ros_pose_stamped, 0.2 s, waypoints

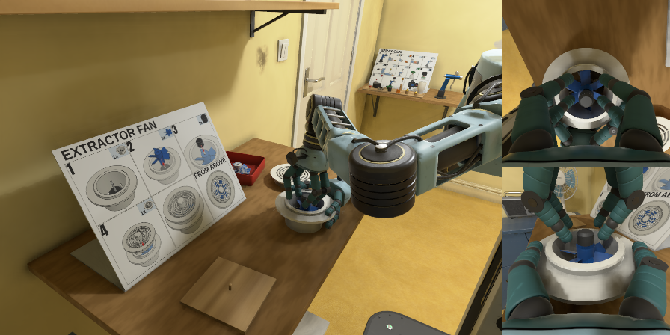R 404 223 43, 39 92 -11, 92 -39 1, 112, tips 20 -68 130, 19 71 129, -19 70 130, -19 -70 129. L 414 255 82, 6 17 -98, 96 -29 1, 35, tips 19 26 131, 19 -25 131, -19 -25 131, -19 25 131. Base. Camera 162 936 520, 45 -77 -45, -85 -52 2
right_pose: {position: {x: 0.4044, y: 0.2234, z: 0.0431}, orientation: {x: -0.619, y: -0.414, z: -0.558, w: 0.367}}
right_gripper: {position: 0.1117}
right_thumb: {thumb_x: 0.0200, thumb_y: -0.0678, thumb_z: 0.1299}
right_index: {index_x: 0.0186, index_y: 0.0710, index_z: 0.1286}
right_middle: {middle_x: -0.0186, middle_y: 0.0699, middle_z: 0.1297}
right_ring: {ring_x: -0.0186, ring_y: -0.0701, ring_z: 0.1293}
left_pose: {position: {x: 0.4142, y: 0.2545, z: 0.0822}, orientation: {x: -0.799, y: -0.594, z: -0.076, w: 0.053}}
left_gripper: {position: 0.0347}
left_thumb: {thumb_x: 0.0187, thumb_y: 0.0256, thumb_z: 0.1311}
left_index: {index_x: 0.0186, index_y: -0.0253, index_z: 0.1310}
left_middle: {middle_x: -0.0186, middle_y: -0.0254, middle_z: 0.1309}
left_ring: {ring_x: -0.0186, ring_y: 0.0254, ring_z: 0.1307}
base: {forward: 0.0000, left: 0.0000, turn_left: 0.000}

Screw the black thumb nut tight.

right_pose: {position: {x: 0.4043, y: 0.2235, z: 0.0384}, orientation: {x: -0.621, y: -0.415, z: -0.555, w: 0.367}}
right_thumb: {thumb_x: 0.0185, thumb_y: -0.0677, thumb_z: 0.1299}
right_index: {index_x: 0.0186, index_y: 0.0705, index_z: 0.1287}
right_middle: {middle_x: -0.0186, middle_y: 0.0704, middle_z: 0.1295}
right_ring: {ring_x: -0.0186, ring_y: -0.0700, ring_z: 0.1294}
left_pose: {position: {x: 0.4035, y: 0.2542, z: 0.0815}, orientation: {x: -0.569, y: -0.817, z: -0.053, w: 0.078}}
left_gripper: {position: 0.0342}
left_thumb: {thumb_x: 0.0187, thumb_y: 0.0249, thumb_z: 0.1310}
left_index: {index_x: 0.0186, index_y: -0.0248, index_z: 0.1310}
left_middle: {middle_x: -0.0186, middle_y: -0.0259, middle_z: 0.1306}
left_ring: {ring_x: -0.0186, ring_y: 0.0259, ring_z: 0.1305}
base: {forward: -0.0001, left: 0.0001, turn_left: 0.000}
